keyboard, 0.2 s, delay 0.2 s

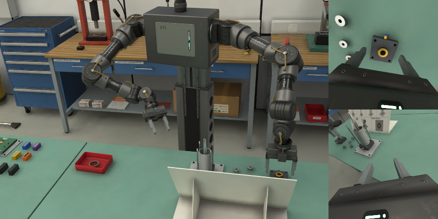R -68 891 1480, 31 50 -81, -93 0 -36, 58. L 429 968 1225, 0 100 0, 97 0 -24, 92. Camera 1018, -3 47 88, 100 6 0

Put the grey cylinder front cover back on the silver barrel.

L> d1 f12
